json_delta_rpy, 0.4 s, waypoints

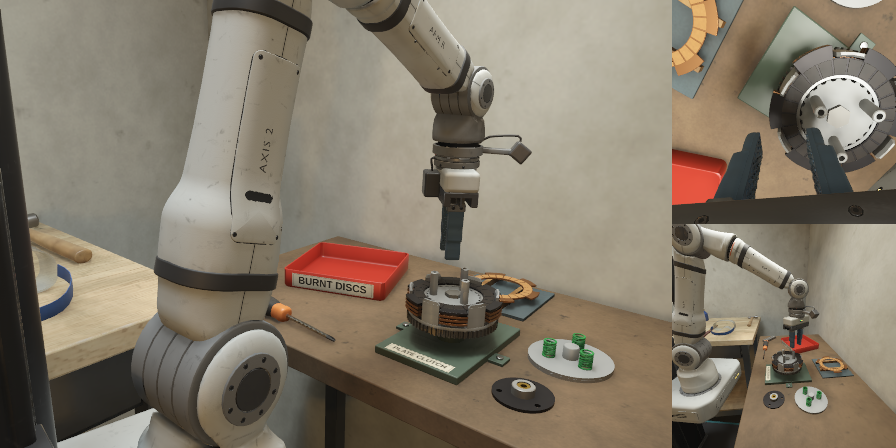R 487 73 131, -1 1 -100, -66 -76 0, 35. Camera -158 -445 384, 61 75 -26, 78 -63 2

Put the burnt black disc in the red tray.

{"arm": {"position": {"x": -0.7, "y": -0.7, "z": -43.4}, "rotation": {"roll": 0.1, "pitch": 0.0, "yaw": -0.2}}}
